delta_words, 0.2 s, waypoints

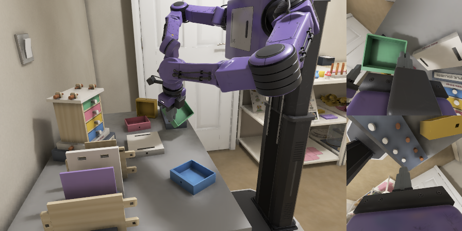R -5 310 1126, 6 98 16, -94 0 35, 0. L -19 335 854, -7 91 41, -68 26 -69, 2. Base. Camera 428, -1 36 93, 100 3 0

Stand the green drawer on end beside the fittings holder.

R right 0 open 1 L left 14 up 7 away 19 tipaway 7 cw 8 tipleft 8 close 2
